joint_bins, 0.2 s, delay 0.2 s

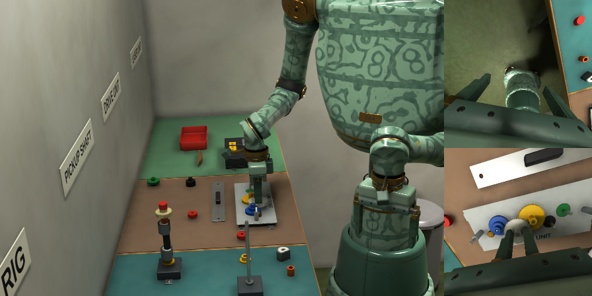R joints -21 18 -3 113 50 -108 100, 229 -291 43, 0 1 -100, -82 -57 -1, 21. L joints 13 -2 -17 97 54 -138 71, 388 136 125, 0 0 -100, 0 -100 0, 110. Torso joints 492. Base. Camera 1496 508 808, -75 -54 -38, -57 82 -6

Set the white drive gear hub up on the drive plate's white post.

121 141 147 131 147 129 118 53 128 128 128 128 128 128 128 255 128 128 128 128
